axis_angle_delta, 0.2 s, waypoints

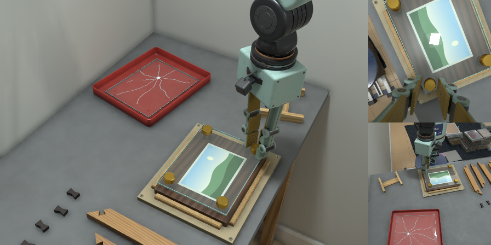R 654 -221 76, 0 0 -100, 85 -52 0, 34. Camera 456 507 808, 35 -65 -68, -87 -49 2

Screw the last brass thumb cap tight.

position: 0.0 0.0 0.0; rotation: 0.00 0.00 1.00 20.5
